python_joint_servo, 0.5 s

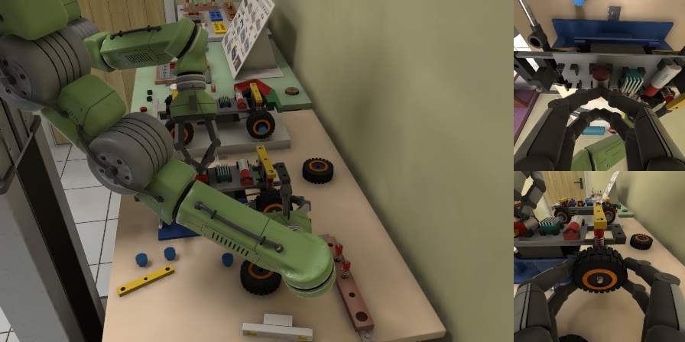R joints 29 0 34 35 110 -137 20, 425 -157 93, 0 93 -37, 100 1 0, 68, tips 19 -42 146, 18 43 147, -18 42 147, -18 -41 146. L joints -33 -46 55 96 60 -102 -112, 285 -80 173, 0 -57 -82, 100 0 0, 0, tips 18 7 146, 18 -4 144, -18 -4 147, -18 7 147. Torso joints 827. Base. Camera 281 -809 670, 14 80 -58, 99 -17 0
right.servo_j([0.507, 0.005, 0.589, 0.616, 1.919, -2.390, 0.353])
right.gripper.move(0.068)
right.move_thumb(0.019, -0.042, 0.146)
right.move_index(0.018, 0.043, 0.147)
right.move_middle(-0.018, 0.042, 0.147)
right.move_ring(-0.018, -0.041, 0.146)
left.servo_j([-0.582, -0.802, 0.961, 1.671, 1.049, -1.785, -1.956])
left.gripper.move(0.000)
left.move_thumb(0.018, 0.007, 0.146)
left.move_index(0.018, -0.004, 0.144)
left.move_middle(-0.018, -0.004, 0.147)
left.move_ring(-0.018, 0.007, 0.147)
torso.move(0.827)
base.move(0.000, 0.000, 0.000)

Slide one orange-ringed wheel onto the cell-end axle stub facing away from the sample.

right.servo_j([0.495, -0.003, 0.591, 0.623, 1.917, -2.374, 0.351])
right.gripper.move(0.074)
right.move_thumb(0.019, -0.045, 0.147)
right.move_index(0.018, 0.046, 0.147)
right.move_middle(-0.018, 0.046, 0.147)
right.move_ring(-0.018, -0.045, 0.147)
left.servo_j([-0.578, -0.791, 0.940, 1.657, 1.041, -1.764, -1.982])
left.move_thumb(0.018, 0.002, 0.144)
left.move_index(0.018, 0.003, 0.143)
left.move_middle(-0.018, 0.006, 0.142)
left.move_ring(-0.018, -0.003, 0.142)
